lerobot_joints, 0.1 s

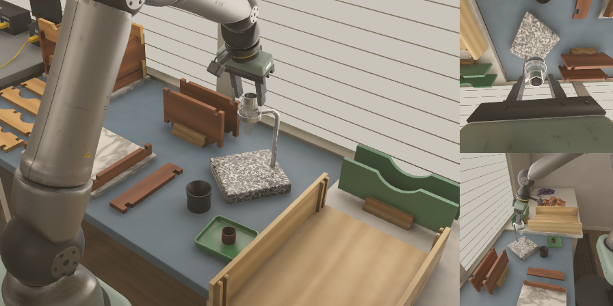R joints 2 21 7 98 -4 44 3, 609 35 1000, 30 2 -95, -6 100 0, 48. Torso joints 457. Camera -256 -542 1583, 66 48 -58, 60 -80 4
{"j1.pos": 2.1, "j2.pos": 20.6, "j3.pos": 6.9, "j4.pos": 97.8, "j5.pos": -3.5, "j6.pos": 44.3, "j7.pos": 2.6, "grip.pos": 43, "t1.pos": 457.3}

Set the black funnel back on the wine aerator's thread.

{"j1.pos": 2.1, "j2.pos": 20.5, "j3.pos": 7.0, "j4.pos": 97.5, "j5.pos": -3.5, "j6.pos": 44.7, "j7.pos": 2.6, "grip.pos": 44, "t1.pos": 457.4}
